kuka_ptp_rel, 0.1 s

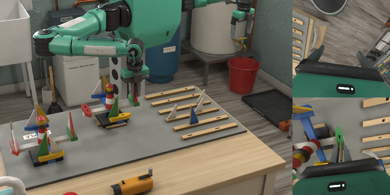R joints 86 76 -85 122 90 -91 60, 461 -384 965, 0 1 -100, 24 97 0, 16. L joints 105 58 -87 121 -75 100 -116, 471 261 1094, 0 1 -100, 0 100 1, 110. Torso joints 616. Base. Camera 1748 -1349 1833, -68 55 -48, 62 78 1

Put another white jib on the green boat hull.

R: PTP_REL {A1 0.38, A2 -0.01, A3 0.37, A4 0.03, A5 0.46, A6 -0.58, A7 0.04}
